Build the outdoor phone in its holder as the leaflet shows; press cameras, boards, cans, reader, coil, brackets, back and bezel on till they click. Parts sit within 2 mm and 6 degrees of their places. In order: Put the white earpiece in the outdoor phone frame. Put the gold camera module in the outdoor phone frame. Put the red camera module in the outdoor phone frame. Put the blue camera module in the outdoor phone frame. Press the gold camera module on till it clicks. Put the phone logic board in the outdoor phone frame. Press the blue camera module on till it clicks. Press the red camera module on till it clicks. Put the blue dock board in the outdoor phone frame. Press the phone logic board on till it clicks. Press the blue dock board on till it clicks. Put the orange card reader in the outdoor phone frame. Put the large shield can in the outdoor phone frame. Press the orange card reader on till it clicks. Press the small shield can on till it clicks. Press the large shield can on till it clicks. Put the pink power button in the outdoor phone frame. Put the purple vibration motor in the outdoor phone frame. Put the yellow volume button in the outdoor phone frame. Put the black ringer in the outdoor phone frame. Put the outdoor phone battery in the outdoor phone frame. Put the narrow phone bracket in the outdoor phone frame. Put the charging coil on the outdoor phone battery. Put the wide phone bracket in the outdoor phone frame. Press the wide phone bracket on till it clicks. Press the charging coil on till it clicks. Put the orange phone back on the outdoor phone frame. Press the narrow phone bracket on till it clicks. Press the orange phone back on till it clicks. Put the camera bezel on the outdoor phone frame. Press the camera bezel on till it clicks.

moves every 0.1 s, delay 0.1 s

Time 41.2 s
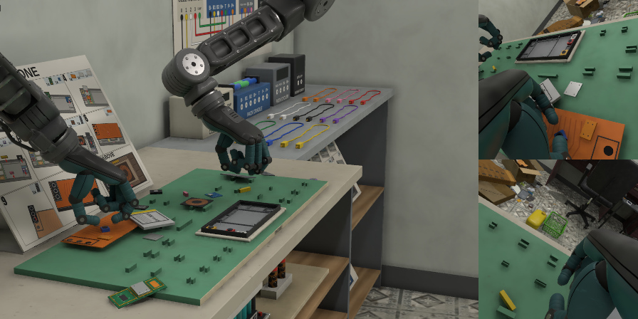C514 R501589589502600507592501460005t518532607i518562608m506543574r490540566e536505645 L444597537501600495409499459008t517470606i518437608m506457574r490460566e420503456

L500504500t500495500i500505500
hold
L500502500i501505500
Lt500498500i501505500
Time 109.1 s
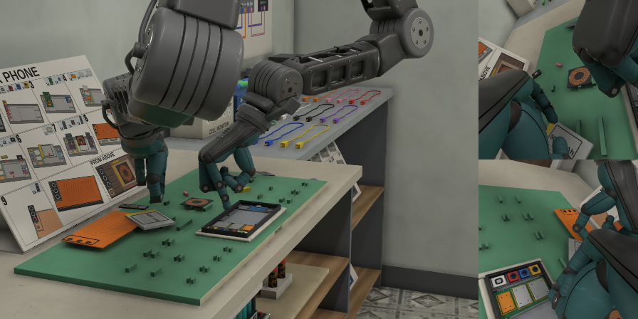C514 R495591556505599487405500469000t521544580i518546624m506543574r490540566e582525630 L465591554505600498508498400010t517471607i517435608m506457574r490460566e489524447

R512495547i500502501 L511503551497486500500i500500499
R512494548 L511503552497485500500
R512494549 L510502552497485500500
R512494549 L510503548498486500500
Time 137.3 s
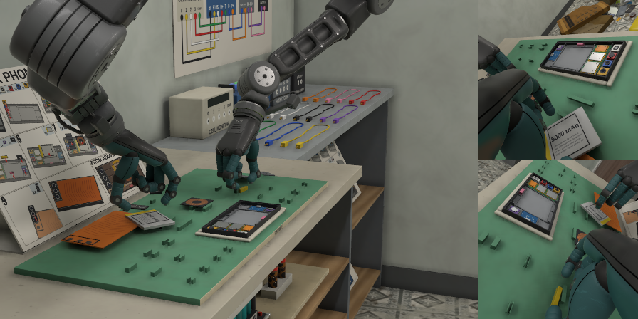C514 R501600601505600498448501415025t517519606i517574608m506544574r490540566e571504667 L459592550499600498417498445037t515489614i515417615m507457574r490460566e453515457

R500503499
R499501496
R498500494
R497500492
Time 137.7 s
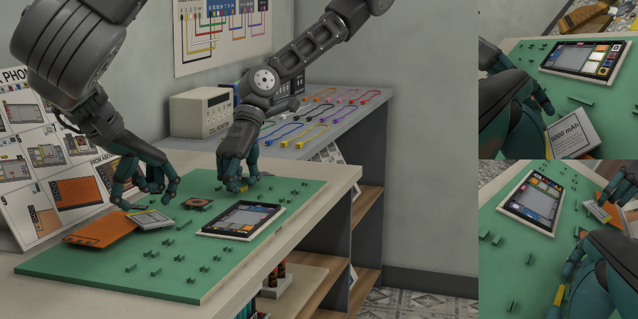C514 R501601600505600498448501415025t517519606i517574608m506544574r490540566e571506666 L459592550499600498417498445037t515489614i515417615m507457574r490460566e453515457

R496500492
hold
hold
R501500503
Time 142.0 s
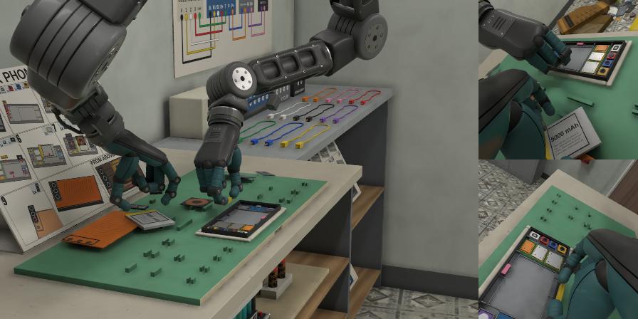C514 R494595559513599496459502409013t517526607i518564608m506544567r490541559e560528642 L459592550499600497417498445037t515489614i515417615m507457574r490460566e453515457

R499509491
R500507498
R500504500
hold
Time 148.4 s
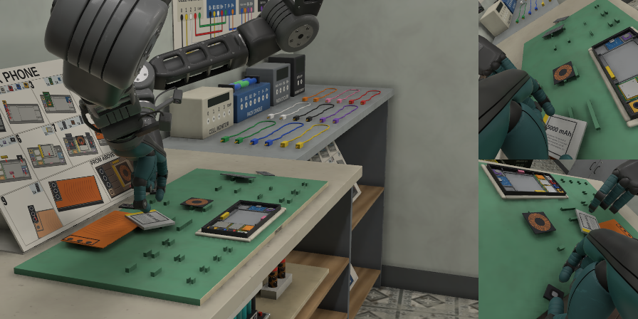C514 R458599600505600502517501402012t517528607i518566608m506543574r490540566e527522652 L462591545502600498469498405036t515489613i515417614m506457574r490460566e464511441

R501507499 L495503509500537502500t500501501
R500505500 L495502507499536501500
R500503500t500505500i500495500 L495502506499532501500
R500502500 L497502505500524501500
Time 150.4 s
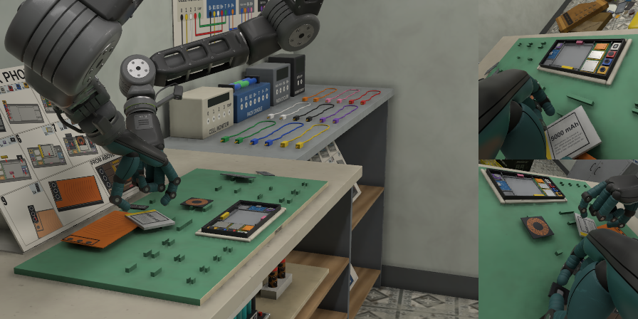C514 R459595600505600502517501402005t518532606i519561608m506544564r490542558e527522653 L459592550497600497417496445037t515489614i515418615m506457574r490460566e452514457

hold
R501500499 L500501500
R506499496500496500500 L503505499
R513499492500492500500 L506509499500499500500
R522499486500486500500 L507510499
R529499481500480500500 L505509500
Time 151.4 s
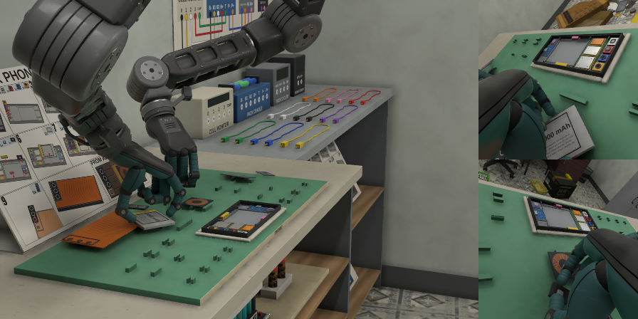C514 R477595588504600505556502417005t518532606i519561608m506544564r490542558e528523651 L461598549497600497417496444037t515489614i515418614m506457574r490460566e454516458

R540500474500473500500 L500503500t500497500i500502500
R540500475500474500500 L500503500t500494499i501504500m500500497r500500497
R535500478500477499500 Lt500495500i501503501
R529500481500480499500 Li501504499m500500497r500500497
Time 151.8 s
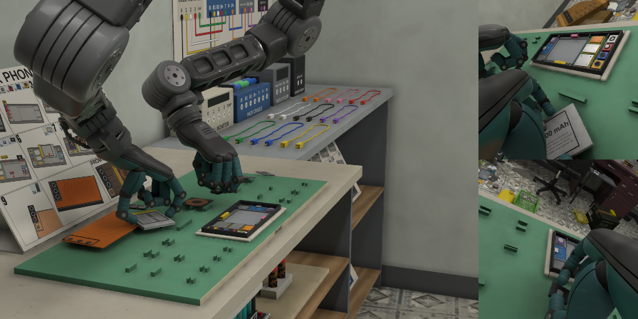C514 R493595577502600506583502444005t518532606i519561608m506544564r490542558e527525647 L461598550497600497417496444033t516487612i515420613m506457572r490460564e454516458

R520503487500486500500 Lt500496499m500500497r500500497
R513505492500492500500 Lm500500497
R506505497500497499500 L500498500m500500497r500500497
R502503499 L500495500
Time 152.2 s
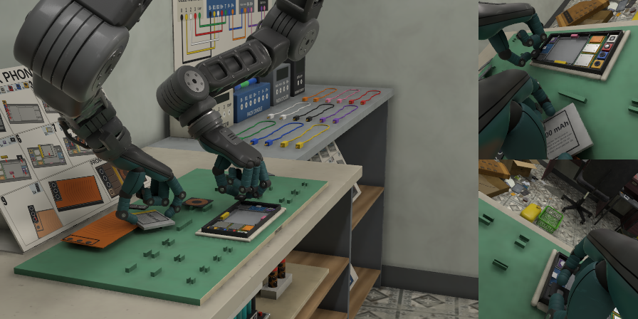C514 R501597573501600507592501460005t518532606i519561608m506544564r490542558e526527644 L461598550497600497417496444033t516486611i516421612m506457568r490460561e454516458

L500490500i500503499m500500497r500499498
L501487500r500499498
L500487500m500499498
L500491499r500499499
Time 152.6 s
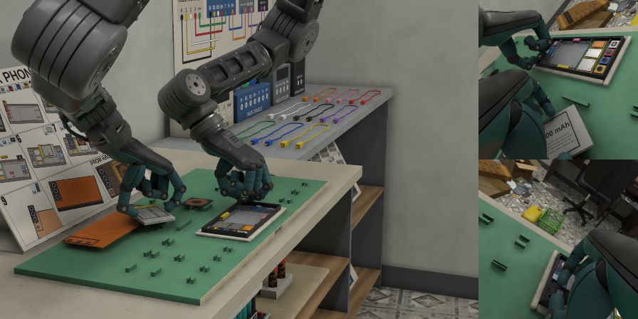C514 R501597573502600507592501460005t518532606i519561608m506544564r490542558e526527644 L461595550497600497417496444032t515486611i516421612m506456566r490459559e453515457

L500495500m500499499
hold
hold
hold
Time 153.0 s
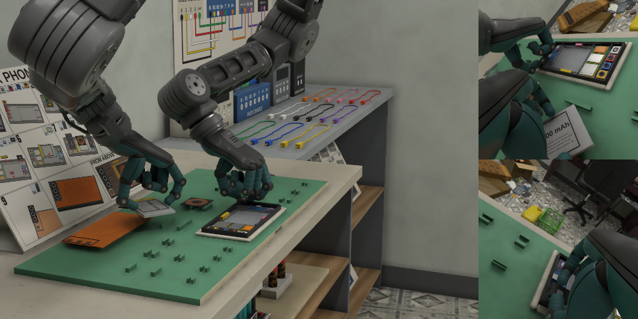C514 R501597573502600507592501460005t518532606i519561608m506544564r490542558e526527644 L461592549497600497417496444033t515486611i516421612m506455564r490458558e453515456

R500502500
R500503500
R500503500t499502499i501495497
hold
R500501500
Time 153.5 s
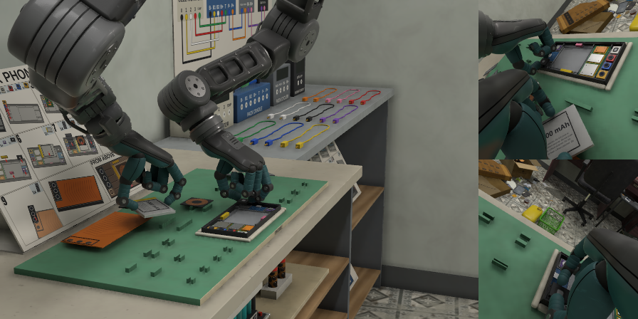C514 R501598573502600507592501460006t518532607i519560608m506544564r490542558e526527644 L461592549497600497417496444033t515486611i516421612m506455564r490458558e453515456

hold
hold
hold
Rt500501499i500498499
Rt500500499i500499500
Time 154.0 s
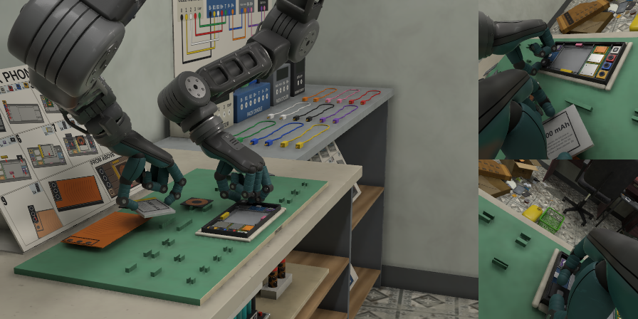C514 R501598573502600507592501460006t518532607i519560608m506544564r490542558e526527644 L461592549497600497417496444033t515486611i516421612m506455564r490458558e453515456

Rt500498500i500502500
Rt500497501i500503500
Rt500498501
Rt500499500i499502500m500499505r500499504
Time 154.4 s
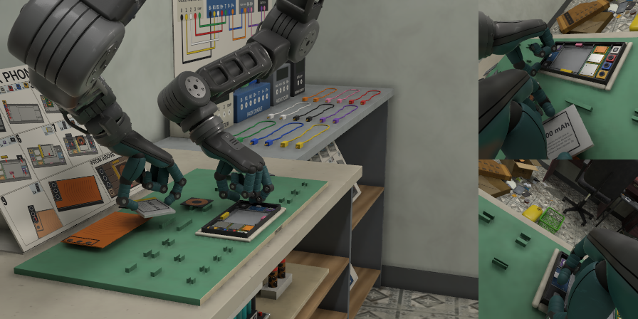C514 R501598573502600506592501460009t518529607i519563608m506544564r490542558e526527644 L461592549497600497417496444033t515486611i516421612m506455564r490458558e453515456

R500499500t500501499r500499505
R500496500m500499506r500499505
R496489500m500500504r500499504
R490482500m500500504
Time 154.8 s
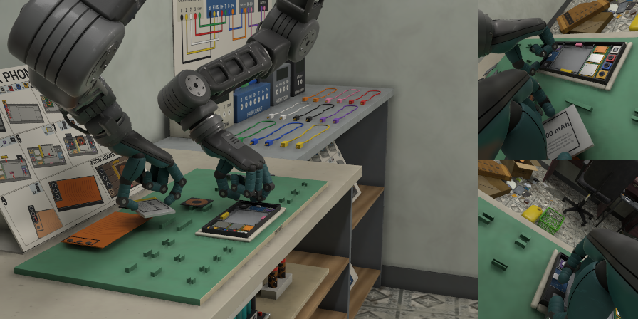C514 R501596573502600507592501460008t518530606i518564608m506543571r490541564e526526645 L461592549497600497417496444033t515486611i516421612m506455564r490458558e453515456

R488482500r500500502
R492489500
hold
hold
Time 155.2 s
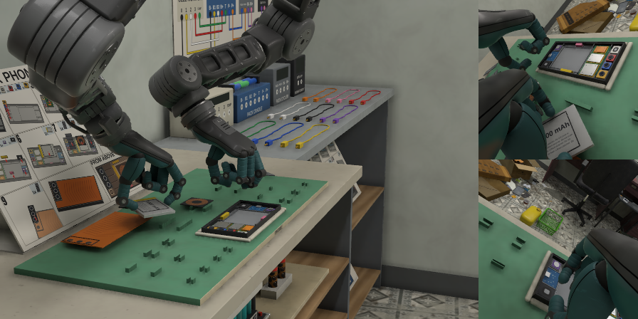C514 R497591573502600506592501460008t518530606i518564608m506543573r490541565e524526645 L461592549497600497417496444033t515486611i516421612m506455564r490458558e453515456

Rm500500501
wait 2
R501500507500497501500t499495500i499505500 L503500501500496500500
R503501516499495501500 L506500501500491500500
R507501528499492502500 L510501502500485500500
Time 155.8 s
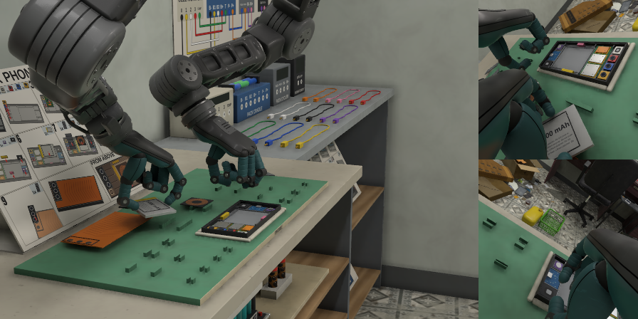C514 R498591575501600506593502463014t517527606i517568608m506543574r490541566e524525647 L462592550497600497421496439033t515486611i515421612m506455564r490458558e454515455

R509502537499490502500t500498500 L514501504500479499500
R511501545498488503500 L518501505500472499500
R511501549497487503500 L520501504500467499500
R512502550497486503500 L524501505500463499500
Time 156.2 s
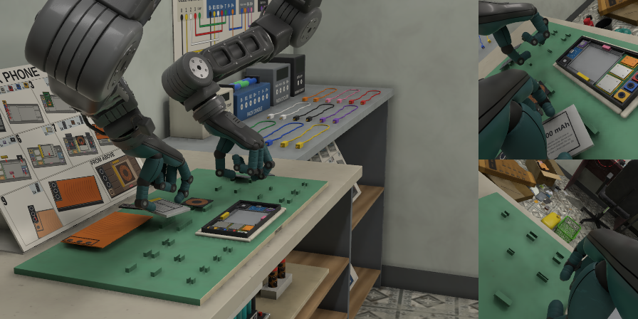C514 R502592593496600503598504479016t517525606i517569608m506543574r490541566e530518659 L469593551500600496449497414033t515486611i515421612m506455564r490458558e462516449

R512502550498486502500 L526502506500460499500e551512483
R512502550498486502500 L528502506501458499500e566515486
R512501551498486502500 L529502507501457499500e580514492
R512502551497486502500 L528501507501457499500e592511500
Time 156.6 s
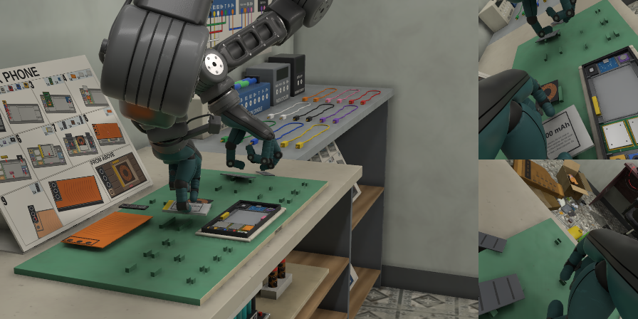C514 R506593613493600498600507499016t517525606i517569608m506543574r490541566e539507671 L480594554504600498505498400033t515486611i515421612m506455564r490458558e487521444

R511501550497487502500 L527501506501457500500
R510502546497488502500 L527502505501457500500
R509502539498489502500 L527502505501458500500
R506505528499492501500 L526503503500461500500e597474541
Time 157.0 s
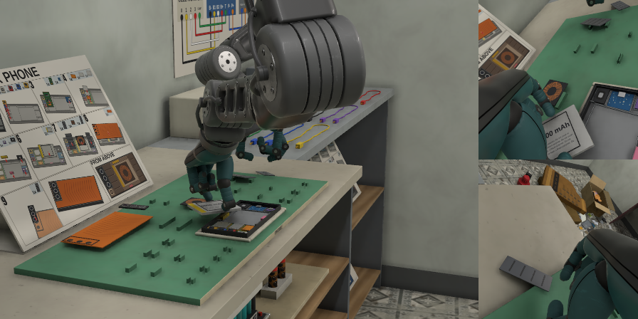C514 R511593632491599492598510516016t517525606i517569608m506543574r490541566e547497678 L492595556506600504561499421032t515486611i515421612m506455564r490458558e530519451

R504507517499495500500 L524503502499465501500e568475536
R501507507 L519502502499470501500e539484526
R500505503 L516501503500476501500e520492517
L511503503501483500500e508498511
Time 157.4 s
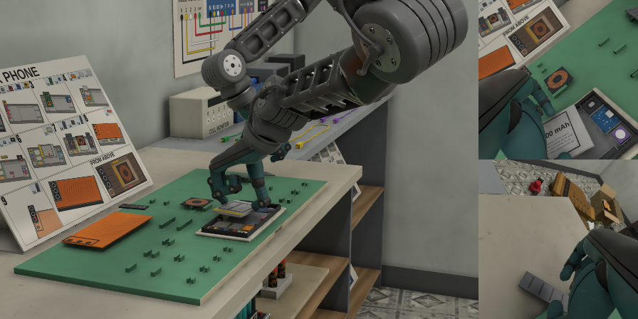C514 R512596637492599491597510520016t517525606i517569608m506543574r490541566e548495679 L501596557503600506589500454032t515486611i515421612m506455564r490458558e549512462

L508504502501489500500e502501506
R499500499 L503504501e497504502
L501503500e494506499
L500502499499500500500e495504498
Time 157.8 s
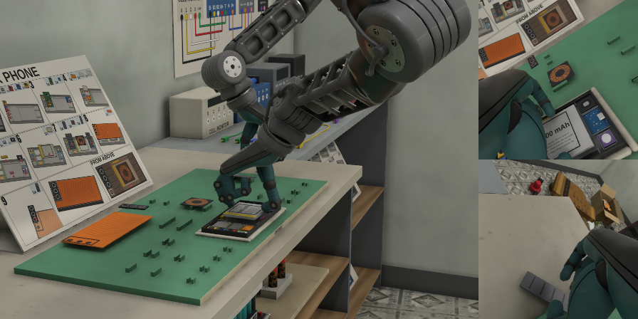C514 R512596637492599491597510520016t517525606i517569608m506543574r490541566e548496679 L503597558502600507593500463032t515486611i515421612m506455564r490458558e549513464

L500501500e497502500
hold
hold
R502505502 L499501500502500500500e495502496
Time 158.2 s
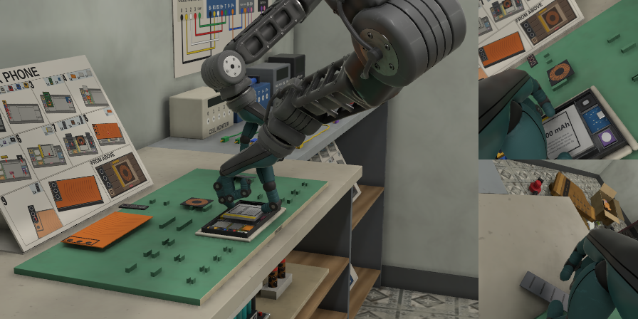C514 R512596637492599491597510520016t517525606i517569608m506543574r490541566e548496679 L503597558502600506593500463032t515486611i515421612m506455564r490458558e548514463

R504510505500499501500 L499502500503500499500e491505493
R504512504 Le489506493
R503510503 L500501499e491505495
R501508501 L500501500e494503498
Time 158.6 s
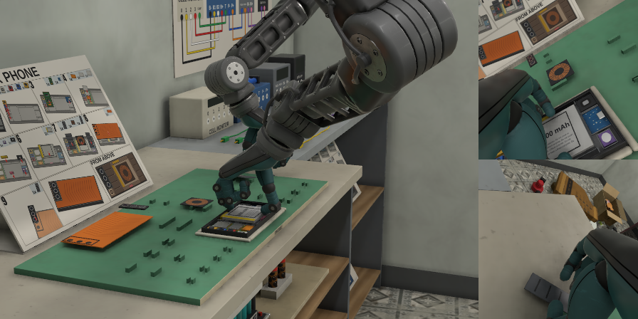C514 R513600638491599491597511521016t517525606i517569608m506543574r490541566e548496678 L502598558503600509593500463032t515486611i515421612m506455564r490458558e544516461

R499508500 L500501500
R499506499
Rt501505500i501495500
R501502500
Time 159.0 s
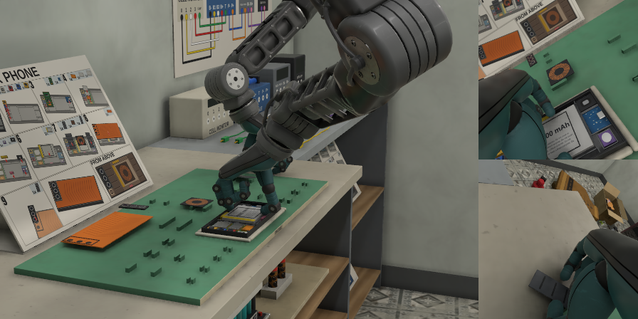C514 R513602638491599491597511521015t517526606i517568608m506543574r490541566e547498677 L502598558503600509593500463032t515486611i515421612m506455564r490458558e543516461

Rt500504500i500495500
R500501500t500502500i500495500
Rt499497500i500499500
Rt500500499i501497498m500500499r500500499
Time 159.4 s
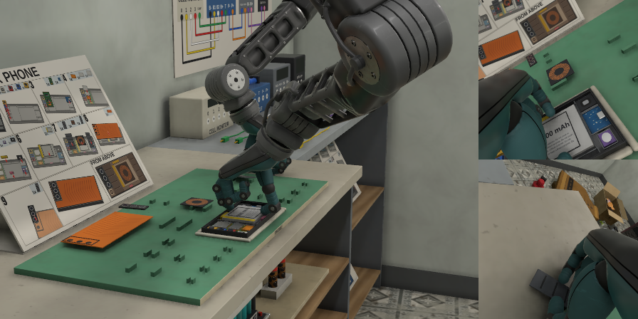C514 R513603638491599491597511521010t517529606i518563608m506543574r490541566e547498677 L502598558503600509593500463032t515486611i515421612m506455564r490458558e543516461

Rt500501499m500500497r500500497
Rt500504499i500496498
Ri500496499m500500497r500500497
R500498500m500500497r500500497
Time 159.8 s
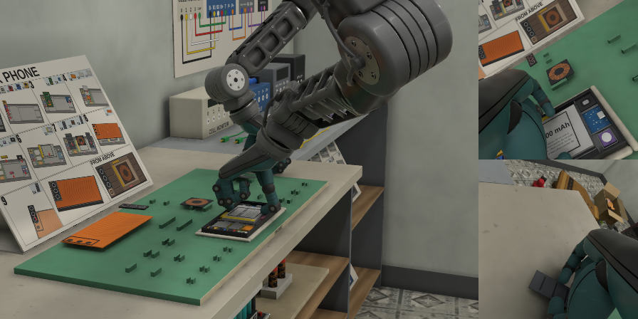C514 R513603638491599491597511521009t517529607i518563607m506543571r490541562e547498677 L502598558503600509593500463032t515486611i515421612m506455564r490458558e543516461

R500495500m500500497
R501491501m500500497r500501497
R501487502
R500488502m500500497r500501498
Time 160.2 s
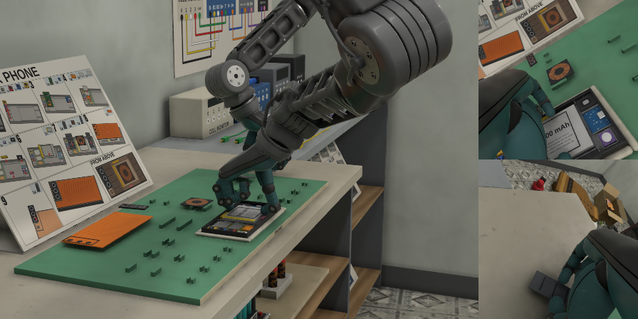C514 R513599639491599491597511521009t517529607i518563608m506543568r490542559e549496678 L502598558503600509593500463032t515486611i515421612m506455564r490458558e543516461

R500492501
R500496500
Rm500501499r500501499
hold
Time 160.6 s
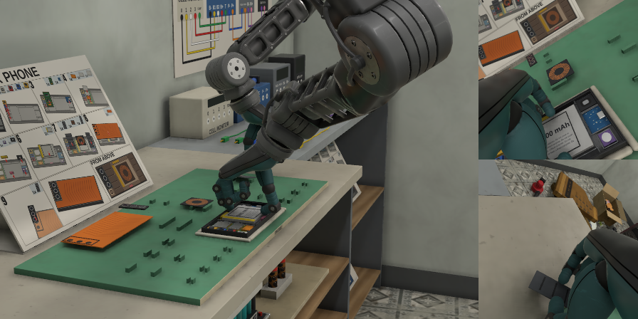C514 R513597639491599491597511521009t517529607i518563608m506543565r490542558e549495679 L502598558503600509593500463032t515486611i515421612m506455564r490458558e543516461

hold
L500498500t501497500
L500496500t500499500i500501500
Lt500500501i500500501
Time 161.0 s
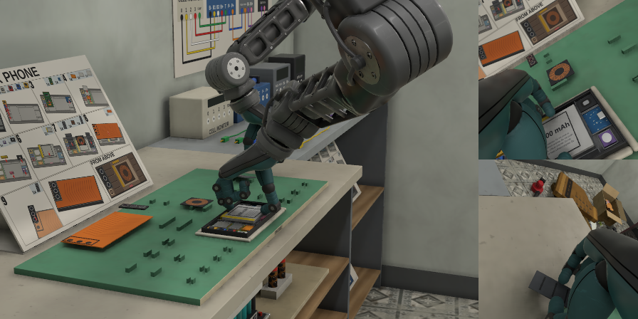C514 R513597639491599491597511521009t517529607i518563608m506544565r490543557e549495679 L502598558503600509593500463032t516486611i515421612m506455564r490458558e544516461

L500498500t500502503i500498504
L500496500t500502503m500500501
L501493499t500503502i500497502m500501505r500501504
L502489496m500501507r500501505
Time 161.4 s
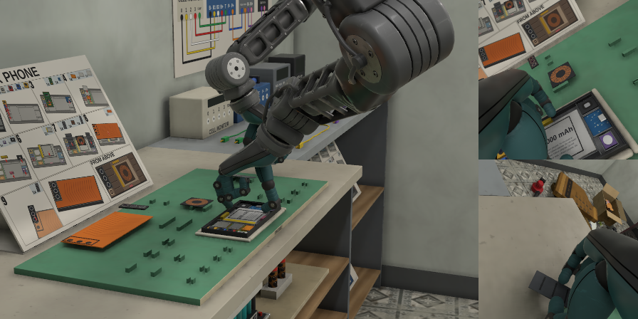C514 R513597639491599491597511521009t517529607i518563608m506544565r490543557e549495679 L502596558503600509593500463036t516488614i515419615m506456566r490458558e544515460

L503487494i500498500m500501507r500501506
R500500500 L503491494m500500505r500501505
hold
L501500499
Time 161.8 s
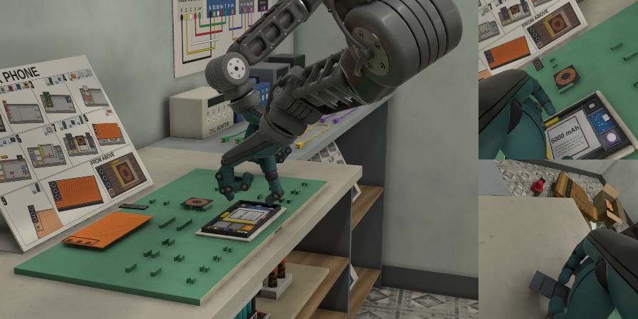C514 R513597639491599491597511521009t517529607i518563608m506544565r490543557e549495679 L504592555503600509593500463037t516489614i515417615m506456573r490460565e545513458

L500500500t500501500m500500501
hold
Lt499501500
R500499499 L499500500500501500500t500497496i501504493
R500495496500504499500 L496500503500506500500t500495493i500504493
R499491489501510499500 L492500506500513501500i500504494
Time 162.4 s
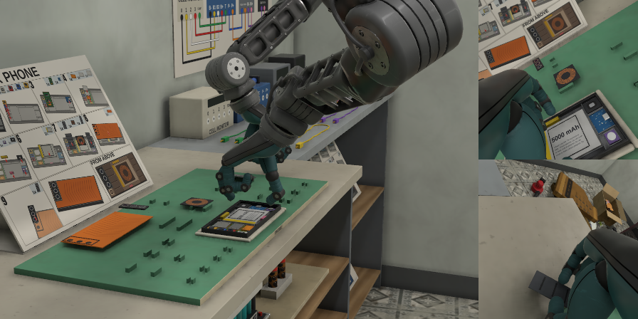C514 R513597639491599491597511521009t517529607i518563608m506544565r490543557e549495679 L503592556503600509592500462035t515488612i516420611m506456574r490460566e544513457

R497492477502520499500 L486500510499522501500t500498499i500501500m500500499
R497497465503530499500 L482501513499530500500t500500499i500499500m499500500
R495500456503538498500 L478501516499537500500t500497499i500502499m500500499e428528486
R495500452503542497500 L476501517500541501500t500495498i500504498m500500497r500500497e412527490
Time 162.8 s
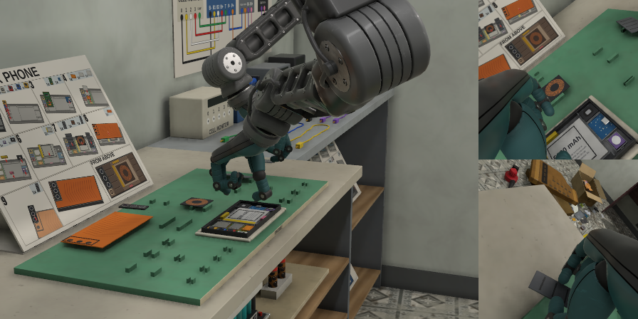C514 R512594628490600498599509488009t517529607i518563608m506544565r490543557e548499677 L498593560505600506574500433031t515485608i516421609m506456574r490460566e525522453

R495500451502544496500 L475500518500543501500e405521498
R495500452502544496500 L476500518499543500500t501501500i500499500m500500501r500500501e404512507
R495500452501544496500 L477501518499543500500m500500503e405504516
R495500452501544496500 L476501518500542500500t500503500
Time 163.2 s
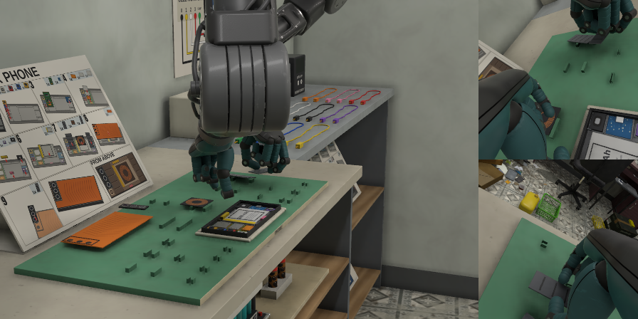C514 R510595608496600506574507433009t517529607i518563608m506544565r490543557e549505672 L487593568505600501523500403027t516482607i516424607m506457572r490460565e487528455

R495500452500544496500 L478501516500538500500i500499500
R495499452499544496500 L481501514500534500500
R496500452498544496500 L487502511500526500500
R496500454497543497500 L491503508500517499500
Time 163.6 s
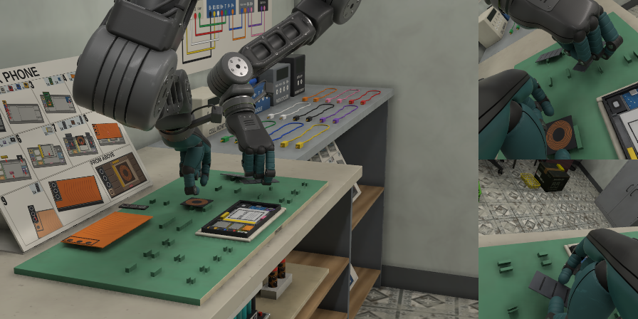C514 R509595588506600506520504402009t517529607i518563608m506544565r490543557e555511667 L479593574504600498471499404029t516484607i516422608m506456574r490460566e461525466

R497501458497539497500 L496504504500509499500
R498501465498532498500 L499503501
R498504476498522499500
R499506487499513500500
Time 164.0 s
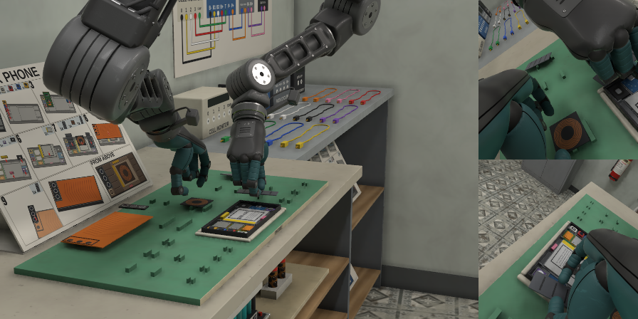C514 R508595573511599499473502404009t517529607i518563608m506544565r490543557e562516660 L477594576504600498460500408029t516484607i516422608m506456574r490460566e458524468

R499507496500506500500
R499504499
R500502500500500501500
hold
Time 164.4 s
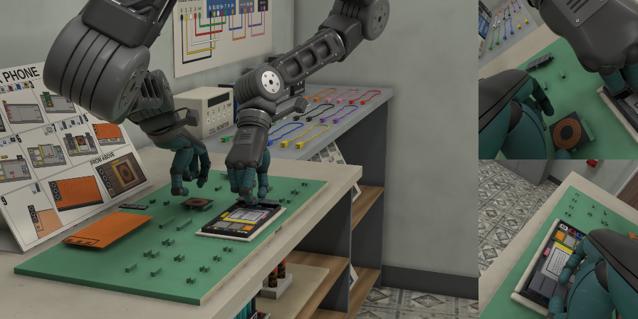C514 R507598569511599496462501408009t517529607i518563608m506544565r490543557e565518657 L477594576504600498460500408029t516484607i516422608m506456574r490460566e458524468

hold
hold
R500501499500500499500 L500504504498500496500
R500503499 L500509506497500492500
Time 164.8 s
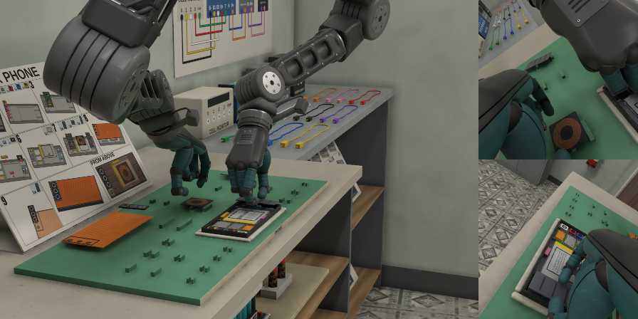C514 R507598570510599496462501408009t517529607i518563608m506544565r490543557e565518657 L477594576504600498460500408029t516484607i516422608m506456574r490460566e458524469

L500510507497500492500
R500502501 L500509504497500494500
L501508501
L500508500
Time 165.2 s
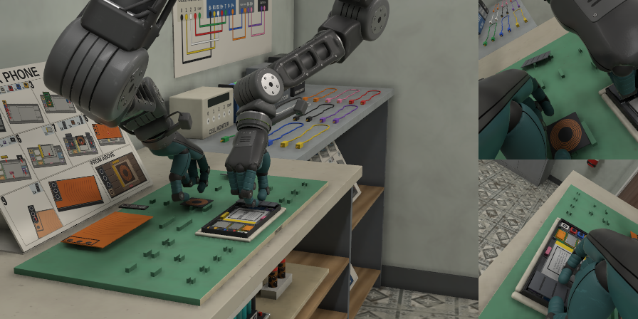C514 R507599569511599496462501408009t517529607i518563608m506544565r490543557e565518656 L477598578515599493460499408029t516484607i516422608m506456574r490460566e457525474

L500507500
L500505500t501496500i501505500
L501503500t501495500
Lt500499500i500505500
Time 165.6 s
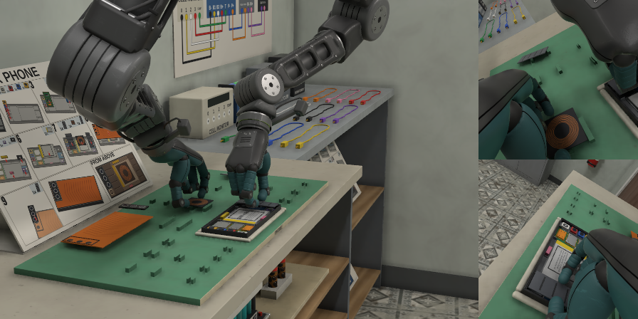C514 R507599569511599496462501408009t517529607i518563608m506544565r490543557e565518656 L477601578515599493460499408028t516483607i517425608m506456574r490460566e458526474

Li500501500
Lt500497499i500503499m500500499r500500499
L500500500t501495499m500500497r500500497
hold
